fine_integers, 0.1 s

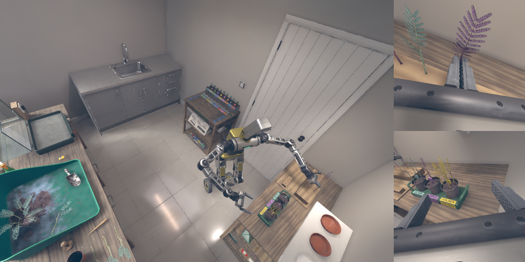R 568 -209 187, 61 75 -26, 77 -63 0, 110. L 601 587 108, 76 49 -42, 54 -84 0, 3. Base. Camera 805 -892 1475, -62 30 -73, 33 94 11
56789,-20942,18696,-19420,-9166,-14889,10997,60107,58709,10808,-23240,-6798,-14762,323,0,0,0

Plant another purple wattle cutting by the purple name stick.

56789,-20928,18681,-19421,-9164,-14889,10997,60014,58525,14787,-23244,-6804,-14756,625,-1,0,-3
